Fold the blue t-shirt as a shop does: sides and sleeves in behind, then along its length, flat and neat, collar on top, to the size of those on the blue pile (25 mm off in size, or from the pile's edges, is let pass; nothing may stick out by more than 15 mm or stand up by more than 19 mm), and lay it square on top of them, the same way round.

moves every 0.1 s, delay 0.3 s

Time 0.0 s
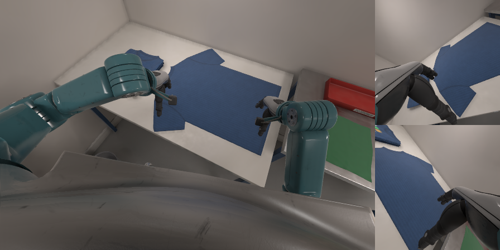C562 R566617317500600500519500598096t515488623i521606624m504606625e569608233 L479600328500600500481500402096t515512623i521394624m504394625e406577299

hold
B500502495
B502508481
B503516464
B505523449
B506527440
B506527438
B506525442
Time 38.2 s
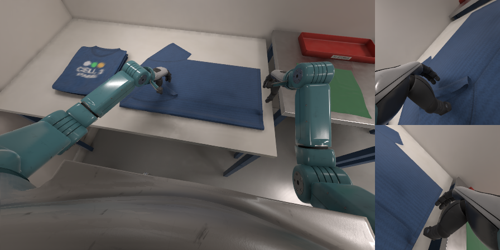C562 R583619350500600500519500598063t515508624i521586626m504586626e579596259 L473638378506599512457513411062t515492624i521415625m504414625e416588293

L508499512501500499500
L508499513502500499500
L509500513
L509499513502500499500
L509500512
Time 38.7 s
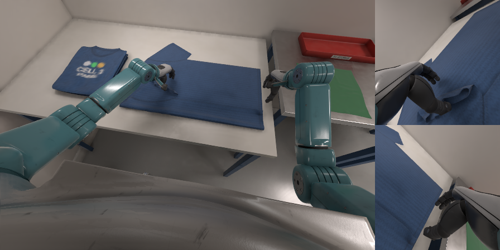C562 R583619350500600500519500598063t515508624i521586626m504586626e579596259 L477638383507599514457516411062t515492624i521415625m504414625e421587296

L508499513502500500500
L508499513502500500500
L509499512
L509500512501500499500
L509500512502500499500
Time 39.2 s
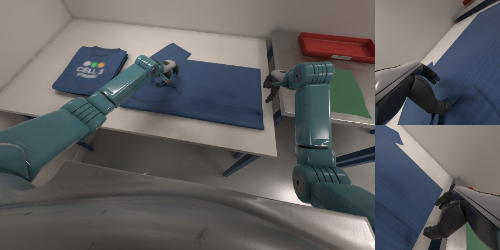C562 R583619350500600500519500598063t515508624i521586626m504586626e579596259 L482638390508598517457519412062t515492624i521415625m504414625e428585300

L507500512
L507500511501500500500
L507499510501500499500
L506499508501500499500
L505497508
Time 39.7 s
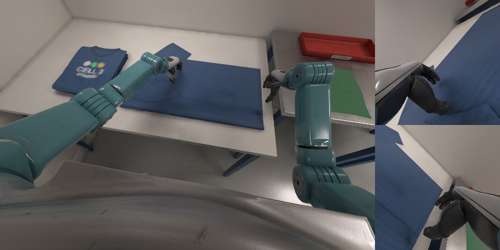C562 R583619350500600500519500598063t515508624i521586626m504586626e579596259 L487638397509598519457521412062t515492624i521415625m504414625e438580306

L504495508502500500500
L505493506
L503493505
L503493505
L502495504501500499500
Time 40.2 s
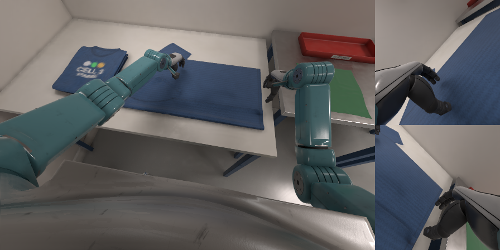C562 R583619350500600500519500598063t515508624i521586626m504586626e579596259 L489636401510597521457523413062t515492624i521415625m504414625e442577308

hold
L500499501
hold
hold
B503500500
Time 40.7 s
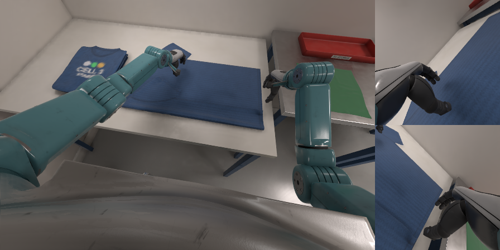C562 R583619350500600500519500598063t515508624i521586626m504586626e579596259 L490633403511597522457525413062t515492624i521415625m504414625e444575309

B512500500
B525500500
B537500500
B548500500
B555500500
B560500500
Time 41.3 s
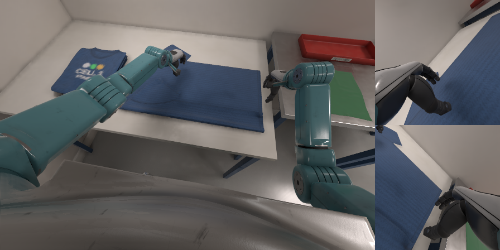C562 R583619350500600500519500598063t515508624i521586626m504586626e580596262 L491633403511597522457525413062t515492624i521415625m504414625e445575312

B562500500
B562500500
B558500500
B552499501
B543499501
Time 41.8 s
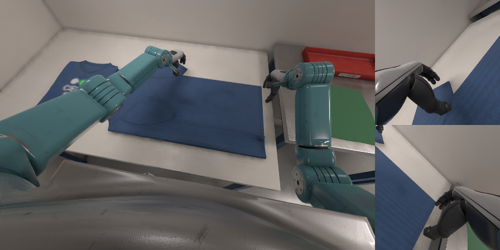C562 R583619350500600500519500598063t515508624i521586626m504586626e580596262 L490633403511597522457525413062t515492624i521415625m504414625e445575312

B532500500
B520500500
L500499498500500500500 B508500500
hold
L500499499
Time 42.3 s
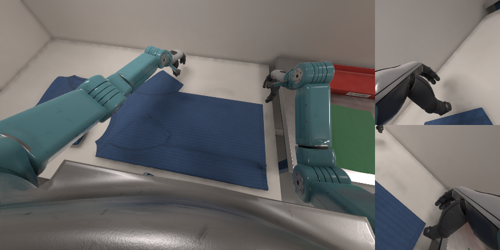C563 R583620350500600500519500598063t515508624i521586626m504586626e579596259 L490634403511597522457524413062t515492624i521415625m504414625e444575309

hold
R500501501
hold
hold
R500501500t500503500i500499500m500497500 L498500500t500496500i500503500m500503500
